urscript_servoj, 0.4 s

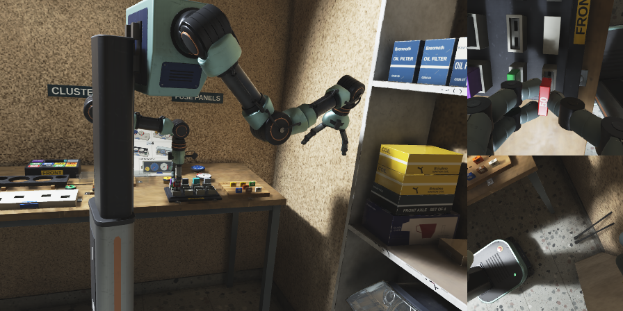R joints 38 -1 80 26 -109 43, 609 -131 317, 9 42 -90, 85 -50 -15, 126, tips 0 -75 146, 12 74 147, -12 74 147. L joints -40 11 122 4 -82 87, 205 292 78, 2 8 -100, -18 -98 -8, 2, tips 0 9 144, 12 -10 147, -12 -10 146. Torso joints 945. Base. Camera -286 -1057 561, 48 85 -24, 88 -47 7
servoj([0.6622, -0.0162, 1.3899, 0.4525, -1.9099, 0.7532]) # right
rq_move(0) # right
set_thumb([0.000, -0.075, 0.146]) # right
set_index([0.012, 0.074, 0.147]) # right
set_middle([-0.012, 0.074, 0.147]) # right
servoj([-0.6949, 0.2006, 2.1373, 0.0732, -1.4260, 1.5097]) # left
rq_move(252) # left
set_thumb([0.000, 0.009, 0.144]) # left
set_index([0.012, -0.010, 0.147]) # left
set_middle([-0.012, -0.010, 0.146]) # left
set_torso([0.945])
set_base([0.000, 0.000, 0.0000])

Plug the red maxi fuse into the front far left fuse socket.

servoj([0.6624, -0.0161, 1.3888, 0.4526, -1.9094, 0.7531]) # right
servoj([-0.6845, 0.1764, 2.1177, 0.0477, -1.4229, 1.5216]) # left
rq_move(255) # left
set_thumb([0.000, -0.028, 0.116]) # left
set_index([0.012, 0.024, 0.125]) # left
set_middle([-0.012, 0.023, 0.126]) # left
